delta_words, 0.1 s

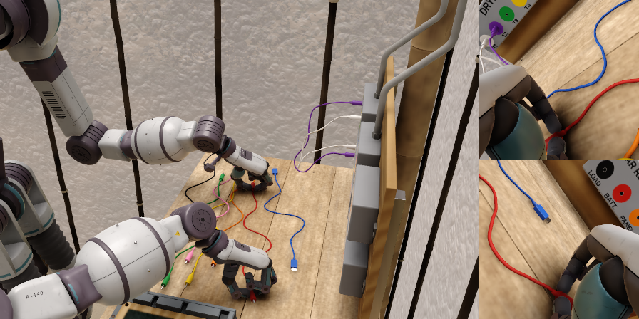R 34 871 798, 10 97 -23, 99 -7 13, 0, tips 24 44 132, 27 70 135, 9 54 80. L 46 871 1242, 7 97 24, -100 7 3, 0, tips 24 -44 133, 27 -71 135, 9 -54 81. Base. Camera 872, 0 52 85, 100 0 0

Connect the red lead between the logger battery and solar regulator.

R up 2 near 1 tipnear 10 cw 1 tipright 1t502510495i502490495m500501499 L up 1 away 2 tipaway 11 ccw 1 open 1t502489495i502511495m500499499 B500500500
